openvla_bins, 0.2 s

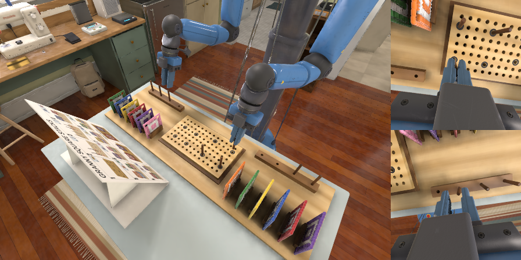R -122 -203 825, -17 80 58, -77 -48 43, 22. L 137 32 647, -17 79 59, -76 -49 42, 7. Base. Camera 634, -2 -64 -77

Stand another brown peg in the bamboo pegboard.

127 132 136 129 128 128 59 128 128 128 128 128 128 0 128 128 128
